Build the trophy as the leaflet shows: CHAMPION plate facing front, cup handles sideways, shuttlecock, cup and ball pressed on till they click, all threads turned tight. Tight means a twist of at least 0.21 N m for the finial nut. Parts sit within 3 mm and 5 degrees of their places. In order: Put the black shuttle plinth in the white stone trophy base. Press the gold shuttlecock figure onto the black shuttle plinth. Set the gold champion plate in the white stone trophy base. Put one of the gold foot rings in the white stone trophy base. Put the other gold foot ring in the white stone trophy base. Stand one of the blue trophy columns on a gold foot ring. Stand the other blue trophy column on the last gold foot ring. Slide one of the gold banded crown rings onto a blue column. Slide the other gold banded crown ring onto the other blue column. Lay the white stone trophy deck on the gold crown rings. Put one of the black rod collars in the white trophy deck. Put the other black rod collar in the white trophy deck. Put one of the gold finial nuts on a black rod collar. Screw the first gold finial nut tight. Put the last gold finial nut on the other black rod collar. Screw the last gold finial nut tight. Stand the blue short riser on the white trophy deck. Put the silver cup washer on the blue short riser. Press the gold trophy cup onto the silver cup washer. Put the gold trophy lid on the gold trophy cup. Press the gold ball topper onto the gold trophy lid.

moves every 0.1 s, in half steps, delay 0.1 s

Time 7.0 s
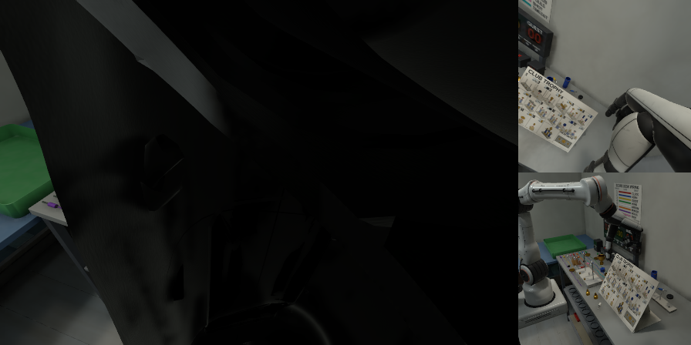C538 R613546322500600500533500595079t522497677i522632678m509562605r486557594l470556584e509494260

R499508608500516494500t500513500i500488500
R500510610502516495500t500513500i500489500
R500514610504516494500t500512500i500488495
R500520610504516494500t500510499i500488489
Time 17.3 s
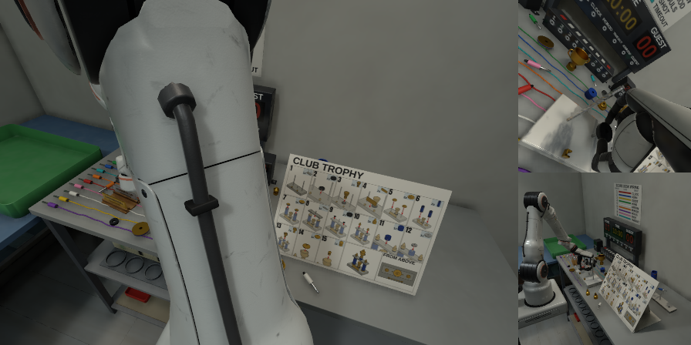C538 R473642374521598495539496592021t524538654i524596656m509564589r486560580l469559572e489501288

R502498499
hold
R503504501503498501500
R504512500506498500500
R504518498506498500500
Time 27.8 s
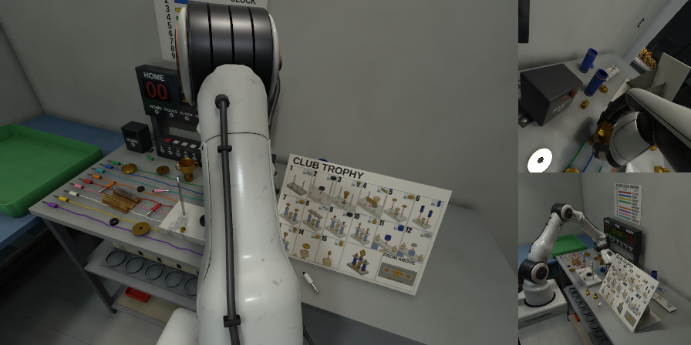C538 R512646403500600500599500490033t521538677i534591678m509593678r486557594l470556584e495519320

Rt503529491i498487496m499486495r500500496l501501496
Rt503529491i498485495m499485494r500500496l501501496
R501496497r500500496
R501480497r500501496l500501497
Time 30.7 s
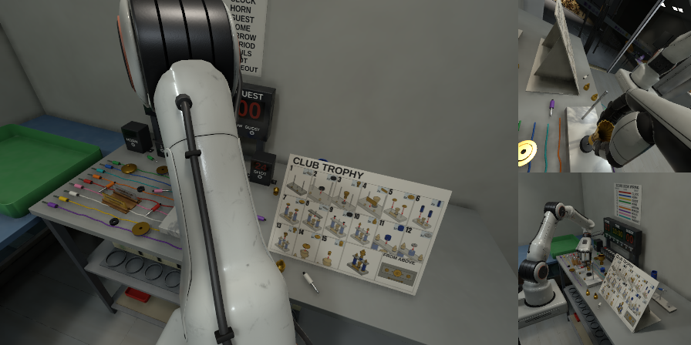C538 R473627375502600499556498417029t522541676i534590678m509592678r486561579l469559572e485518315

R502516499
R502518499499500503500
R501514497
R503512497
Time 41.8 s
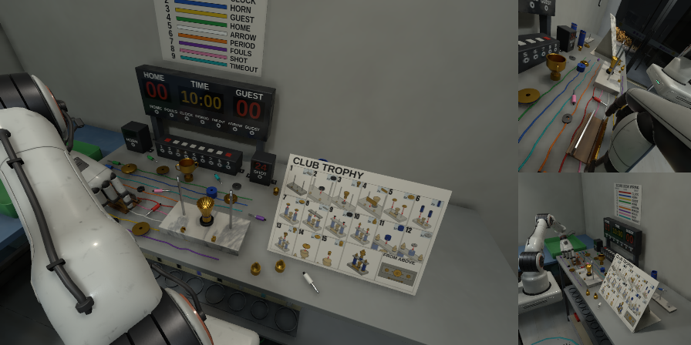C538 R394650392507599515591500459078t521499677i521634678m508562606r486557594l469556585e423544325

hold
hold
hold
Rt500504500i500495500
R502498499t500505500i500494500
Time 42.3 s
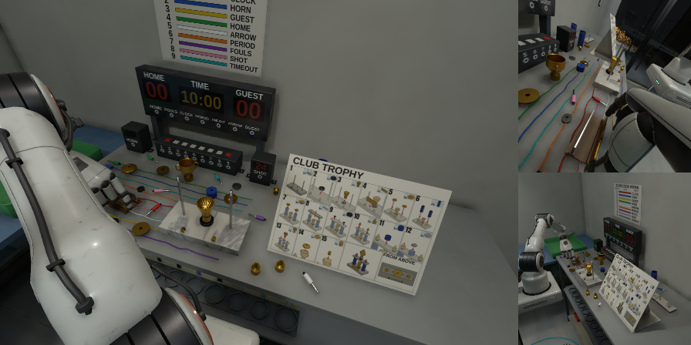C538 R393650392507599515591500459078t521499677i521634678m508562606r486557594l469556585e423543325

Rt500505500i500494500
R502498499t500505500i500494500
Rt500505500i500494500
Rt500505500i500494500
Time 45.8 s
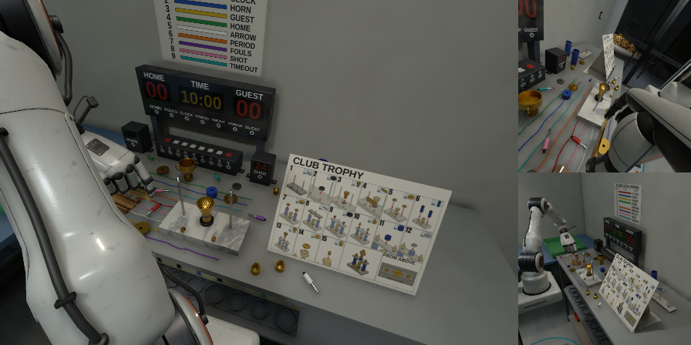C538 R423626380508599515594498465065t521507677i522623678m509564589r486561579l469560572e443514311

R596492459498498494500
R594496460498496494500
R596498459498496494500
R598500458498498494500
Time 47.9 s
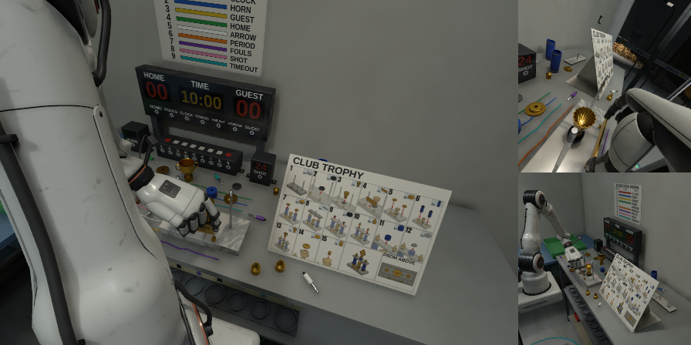C538 R469638361514598513595491471065t521507677i522623678m509564589r486561579l469560572e462501298

R504506499
R502504499
R501504497
R501502497
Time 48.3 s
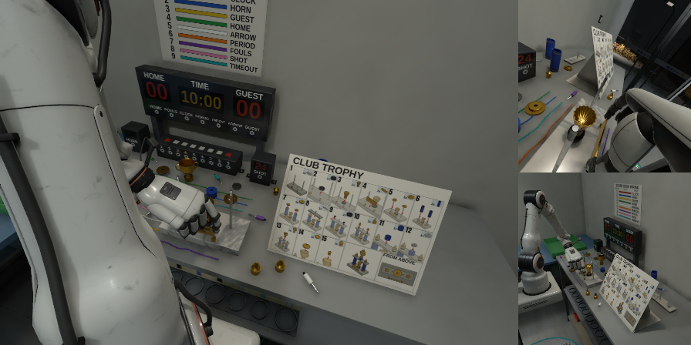C538 R469639361514598513595491471065t521507677i522623678m509564589r486561579l469560572e462501299

hold
hold
R500500500499500503500
R498502501
R499502498501500502500
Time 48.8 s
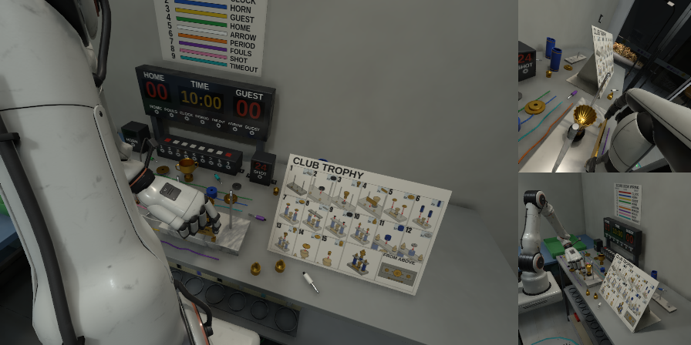C538 R469639361513598513595491471065t521507677i522623678m509564589r486561579l469560572e462502299

R499502498501500504500
R504500499502500506500
R506502498503500507500
R506502498503500507500
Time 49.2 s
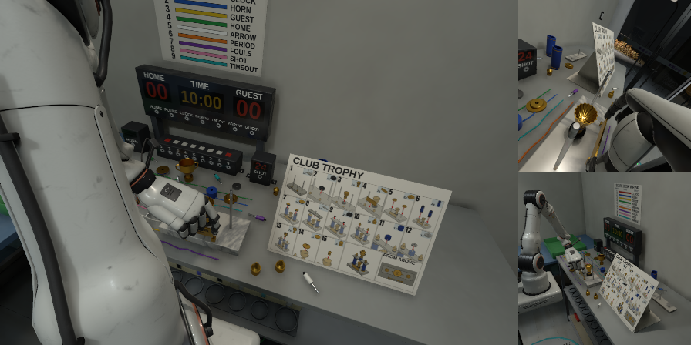C538 R469640361511598514595494471065t521507677i522623678m509564589r486561579l469560572e462501299

R506500498503500507500
hold
hold
hold
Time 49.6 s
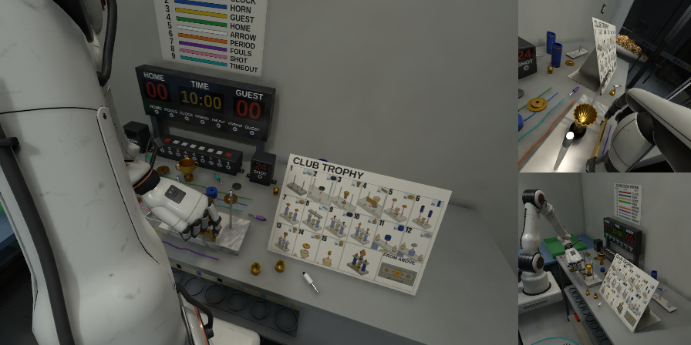C538 R469641361506599516596499471065t521507677i522623678m509564589r486561579l469560572e464500297

R504504499499500503500
R506508498500500504500
R506508498
R504506499
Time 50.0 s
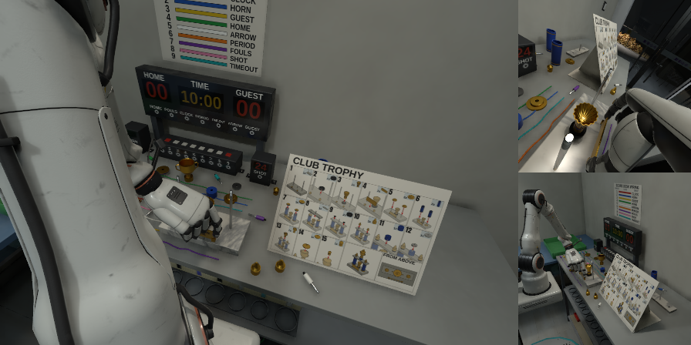C538 R470642360504599515596500471065t521507677i522623678m509564589r486561579l469560572e465500297

R502506499
R502506499
hold
hold
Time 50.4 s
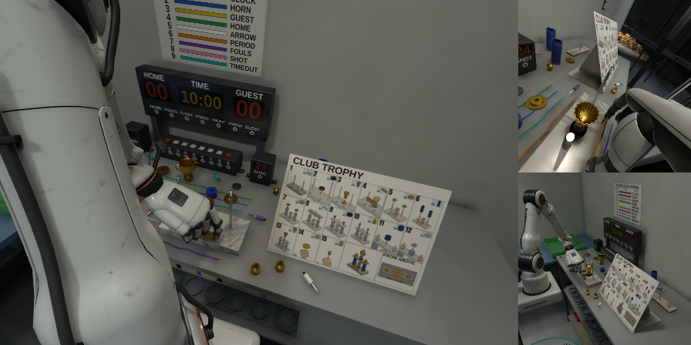C538 R470643361504599515596500471065t522507677i522623678m509564589r486561579l469560572e464501298

R501500497t500512500i500487500
Rt500504500i500496500
R502498499t500499500i500501500
Rt500499500i500501500
R502498499t500498500i500502500
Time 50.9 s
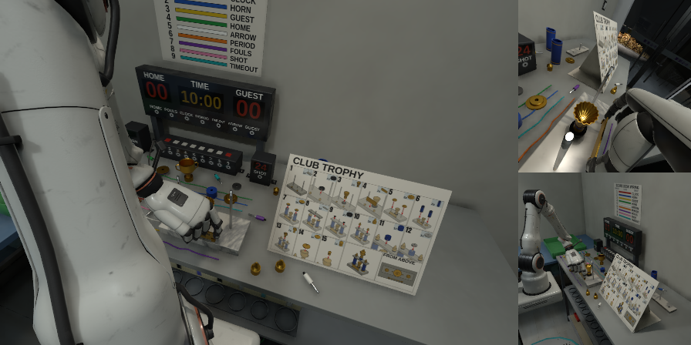C538 R470643360504599515596500471067t521506677i521624678m509564589r486561579l469560572e464501298

Rt500498500i500502500
Rt500494500i500507500m500499503r500499502l500499502
R501494497t500494500i500508500m500499508l500500504
R501476497t500496500m500499508r500497508l500498505
R502454499t500503500i500497500m499499513r500497513l502496511
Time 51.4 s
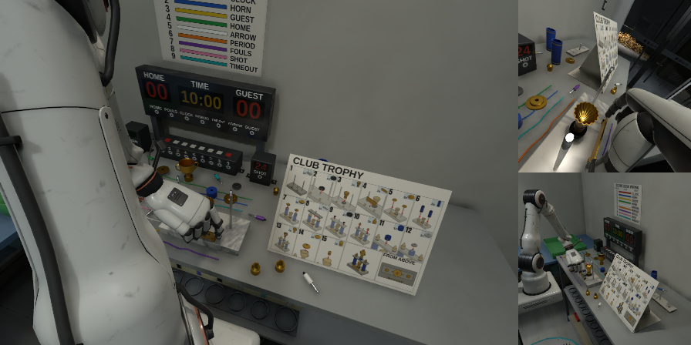C538 R470643360504599515596500471076t521500677i521631678m509563592r486560581l468559574e464500297

R503432501500506500500t500510500i500490500
R505416502498512501500t500512500i500489500
R507402508498514501500t500511500i500489500m500500502
R513396512498516501500t500511500i500489500
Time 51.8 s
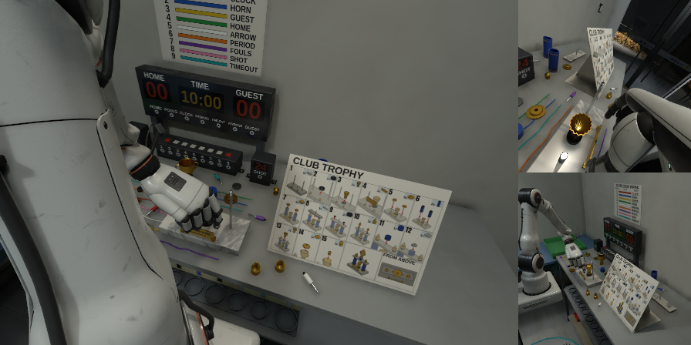C538 R470629361504599515594501467064t521508677i521624678m508562605r486557594l470555585e469497289

R520400518498518501500t500510499i500489495
R526402528498518501500t500509495i500488487
R537410539498516501500t500509489i502488479
R547418548497516499500t501509483i502490484
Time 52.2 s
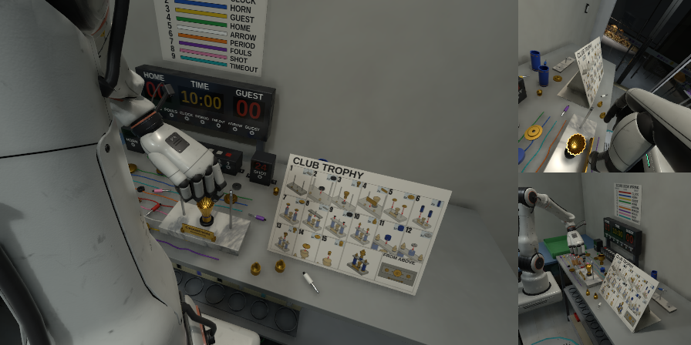C538 R474606365504599513590502456043t521521675i521609673m509562605r486557594l470555585e474495282

R558434558497518499500t500504489i502491491
R566454566497518499500t501504490i501497498
R573472574498516501500t501506494i500496500
R576486577498516501500t501505495i500498500
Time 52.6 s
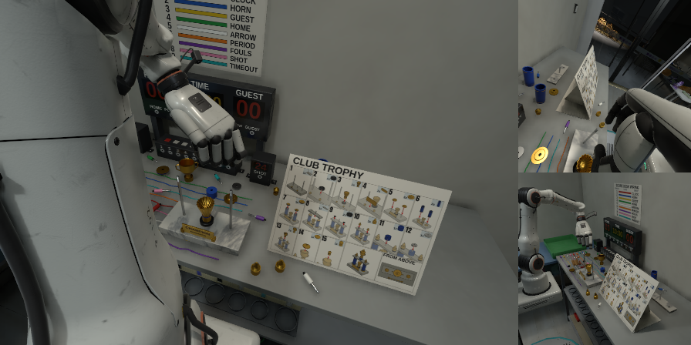C538 R483592375504599511584502446030t522529661i524597656m509562605r486557594l470555585e475497288

R579494578500516500500
R581498577500516500500t501502499
R582500570500516500500
R583500568500516500500
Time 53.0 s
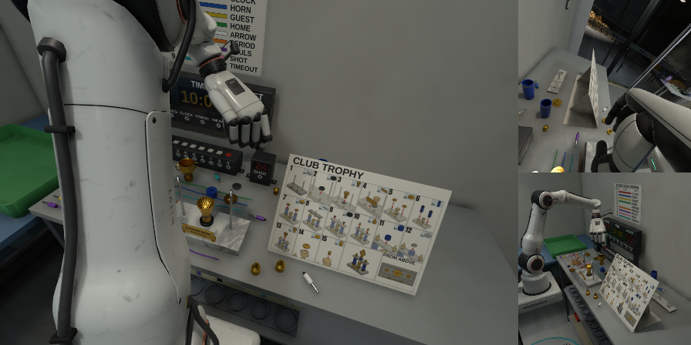C538 R500589392504600508577502436024t523534655i524596657m509562605r486557594l470555585e477502306

R586500564502516499500t500503499i500497499m500500499r500500499l500500499
R591500560502516499500t500503500i500499500m500500501r500500499
R597500553503516501500t500503499i500497499m500500499
R600500544501516502500t500501500i500501500m500500501r500500501
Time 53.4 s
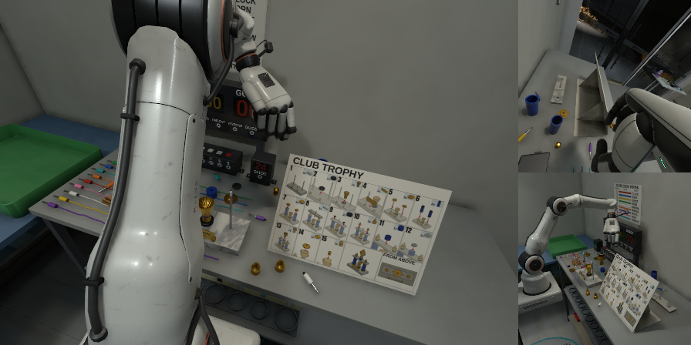C538 R521589408504600506567502426020t524537654i524594656m509562605r486557593l470555584e484513323

R603500532501516502500r500500501l500500501
R604502518503514501500t500500501
R602502497502514499500
R592508482502514499500
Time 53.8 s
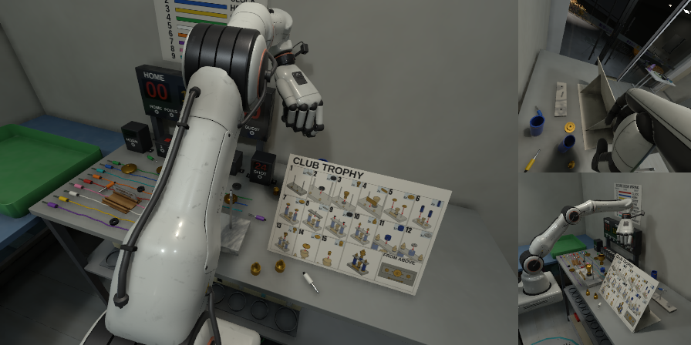C538 R543590416502600505557503418019t524538654i524595656m509562606r486557594l469555585e495527336

R575532478500514500500
R558560479500514500500
R543584483500514500500
R530594488501516502500
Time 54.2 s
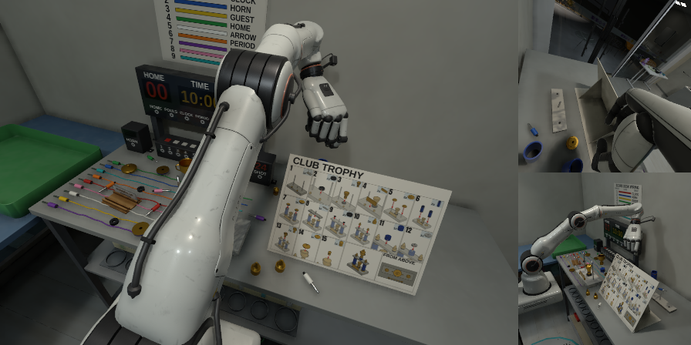C538 R560597412501600504548503412019t524538655i524595656m509562606r486557594l469555585e504533338

R520602492501516502500
R514602492501516502500
R508602493501516502500
R505598496501514502500
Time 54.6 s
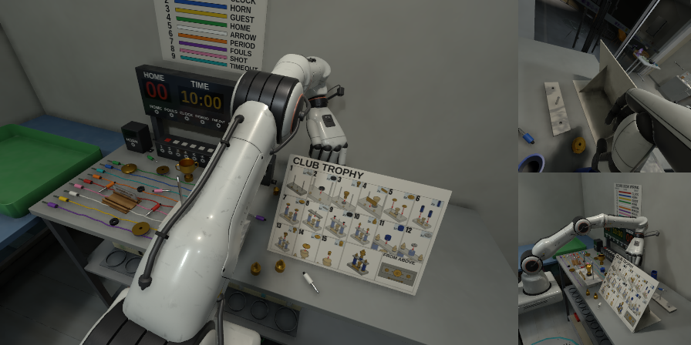C538 R565620410500600503536503407019t524538655i524595656m509562606r486557594l469555585e509541342

R503590497501512502500
R501574497503510501500
R499554498503508501500
R499540498
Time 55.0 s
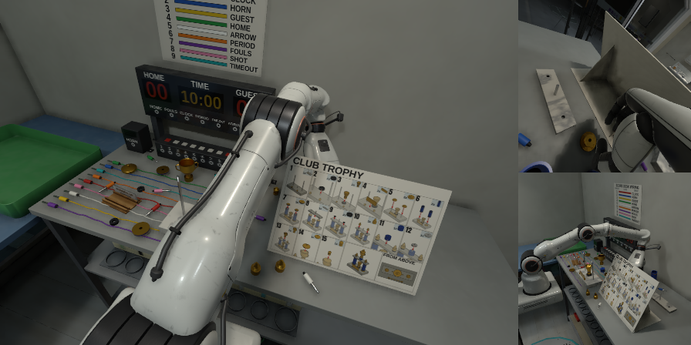C538 R566640409499600503527504404019t524538655i524595656m509562606r486557594l469555585e513551345

R499522498
R499506498500500500500
hold
hold
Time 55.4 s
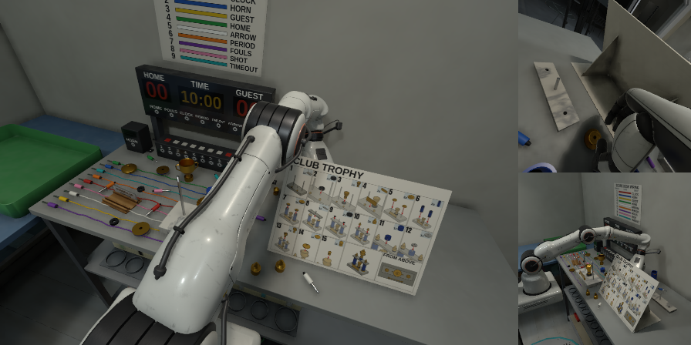C538 R566646409499600504525504403019t524538655i524595656m509562606r486557594l469555585e513555346

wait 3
R497498497
hold
hold
R499498498
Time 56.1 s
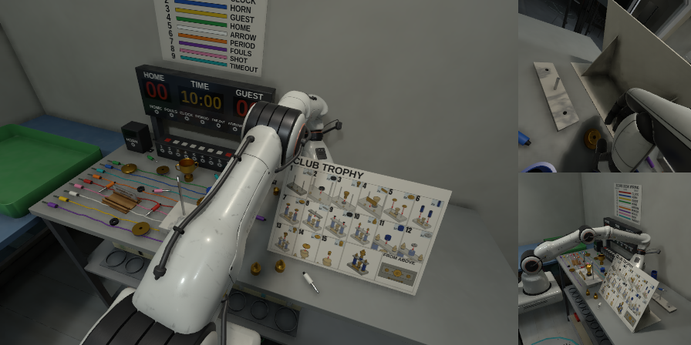C538 R566645409499600504525504403019t524538655i524595656m509562606r486557594l469555585e513554346

hold
R499510498
R501532497
R501548497
R501552497502500499500
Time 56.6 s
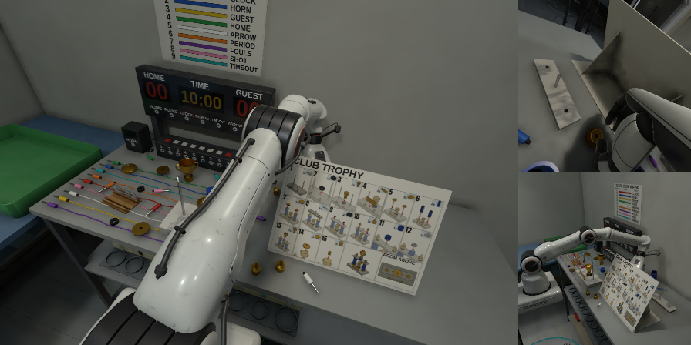C538 R566650409498600503525503403019t524538655i524595656m509562606r486557594l469555585e513556347

R499544498
R499532496
R499520498
R499508498
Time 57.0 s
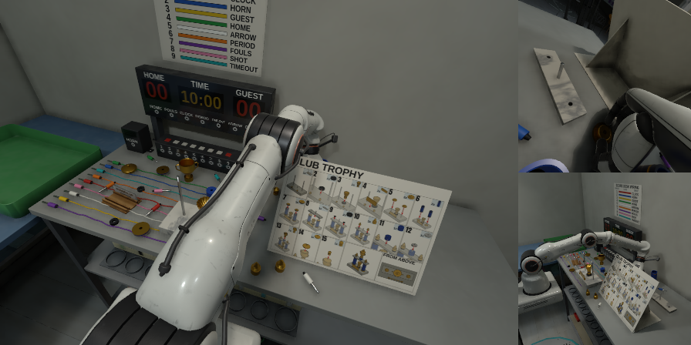C538 R566659409499600504525504403019t524538655i524594655m509562606r486557594l469555585e514561348

hold
Ri499501503
Ri499502503
Rt500505500i500497502
hold
Ri500497501
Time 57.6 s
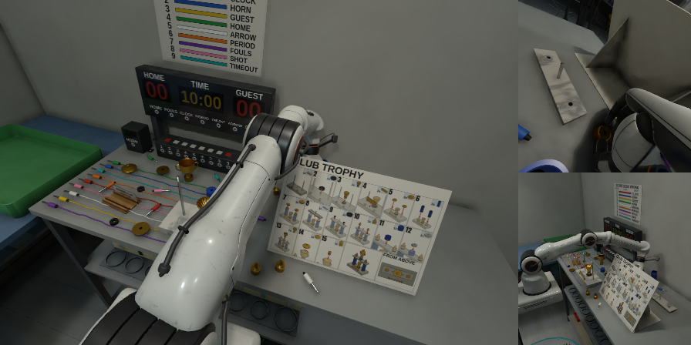C538 R566659409499600504525504403016t524540655i524593655m509562606r486557594l469555585e514561348

Rt500499499i500496501
hold
hold
Ri500497501
Ri500497501
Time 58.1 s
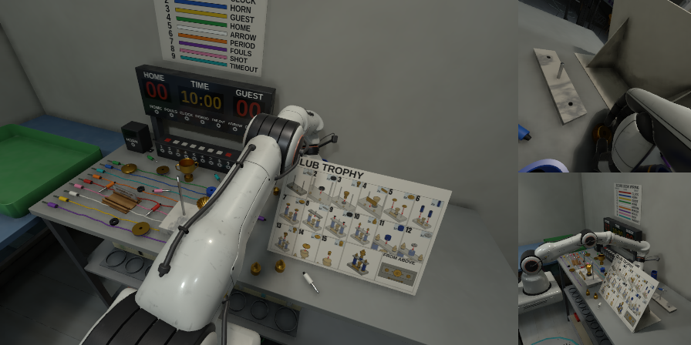C538 R566659409499600504525504403015t524539654i525589655m509562606r486557594l469555585e514561348

hold
Rt500501500i500497501
Ri500497501
hold
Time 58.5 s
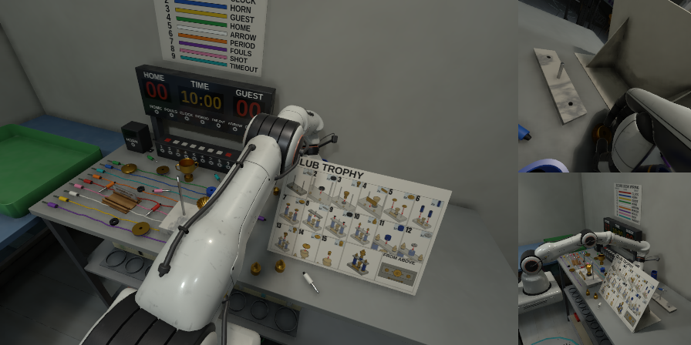C538 R566659409499600504525504403015t524538654i525588655m509562605r486557594l469555585e514561348

Ri500497501
Rt501504500i500501501r500500499l501500499
Rt501506499i500499500m500500497r500500497l501501497
Rm500499495r500500496l501501496
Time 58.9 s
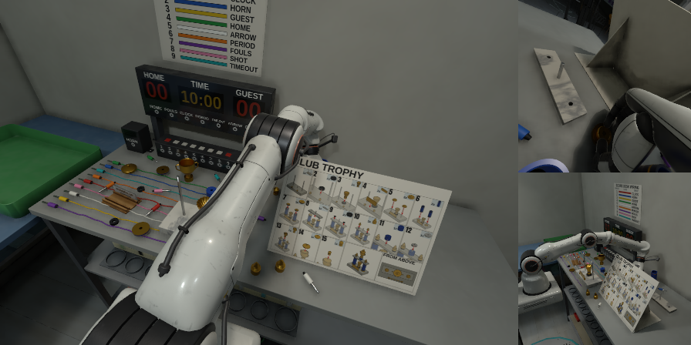C538 R566659409499600504525504403014t524538655i525586655m509562606r486557594l469555585e514561348

Rr500500496
Rm500500495r500500496l500501496
hold
Rm500501497r500501497l500501497
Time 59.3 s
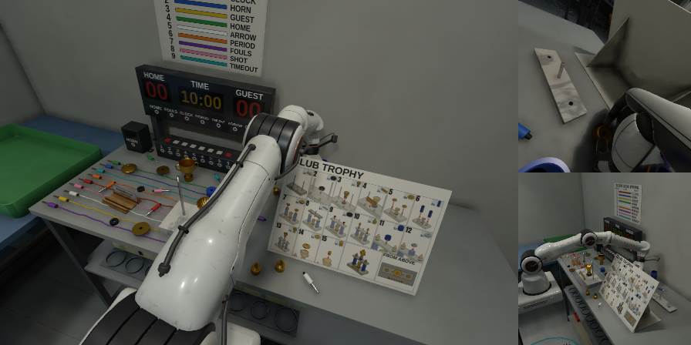C538 R566659410499600504525504403013t524539655i525587655m509561600r486557589l470556580e514561348

Rm500501497r500501497
hold
hold
R499500496
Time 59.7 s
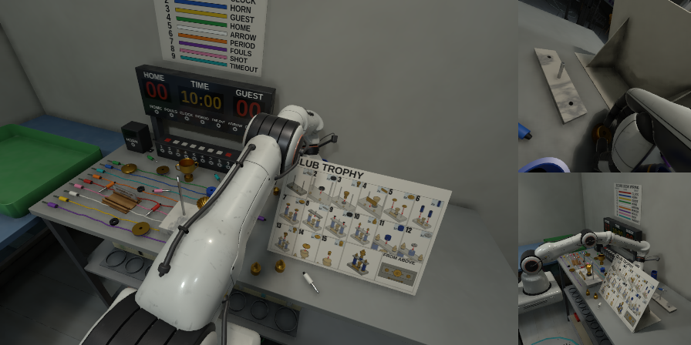C538 R566659410499600504525504403014t524540655i525587655m509562596r486558585l469557577e514561348

R499492496
R499484496
R501478497t500505499i500496499r500501499
R501466497i501495498m500500499l500500499
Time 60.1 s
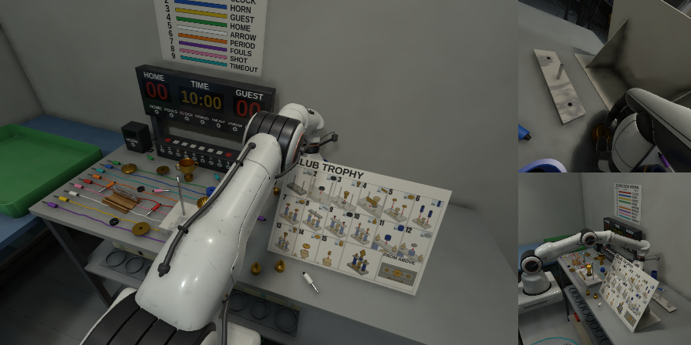C538 R566657409499600504525504403013t524541655i525587656m509562596r486558585l469557577e514560347

R499452498t500506498i501494498m500501497r499501497l500501498
R497434499500496500500t500507498i501493497m500501496r499501497l500501497
R497420499500492500500
R496406500500488500500t501507498m500501497r500501497l501501497
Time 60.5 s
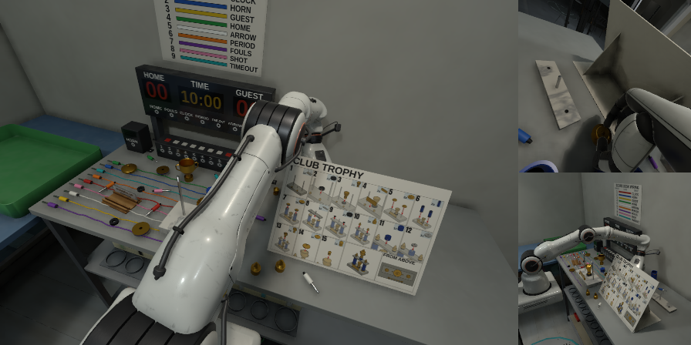C538 R566645410499600505527505404013t524541655i525587656m509563592r486559582l469558575e513554346

R493398503498486501500
R487394510498488501500
R481402516500488500500m500500499r500502499l500500499
R473414524499488498500
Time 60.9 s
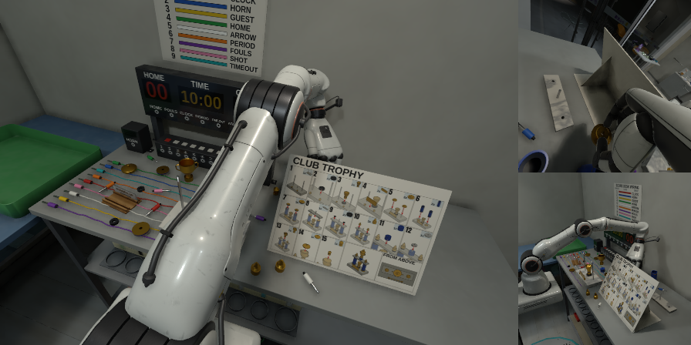C538 R564623411498600505536505407013t524541655i525587656m509564590r486560580l469559573e510544343

R461430531497490499500
R442462543498490501500
R426488545500488500500
R411500525500486500500
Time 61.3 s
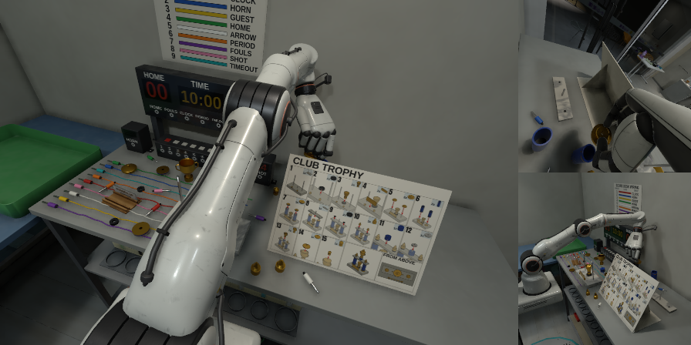C538 R554611420498600504544505410013t524541655i525587656m509564589r486561580l469559572e505545345

R398500504500486500500
R398498483502488499500
R405504467500488500500
R420524461501488502500
